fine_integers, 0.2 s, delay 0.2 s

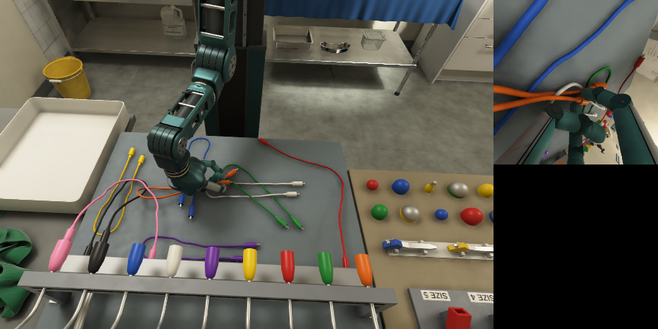R 350 -3 873, -27 62 -74, -28 68 68, 23, tips 0 30 106, 17 10 152, -8 5 148. Base. Camera 780 68 1526, -61 0 -79, -3 100 3
35043,-308,87330,5445,-27427,-10627,2265,0,2961,10636,1704,984,15203,-830,479,14842,0,0,0

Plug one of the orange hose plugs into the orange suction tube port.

35334,-258,87011,5466,-27543,-10555,1654,0,2952,10669,-456,-293,13837,1223,-751,13078,-5,0,2
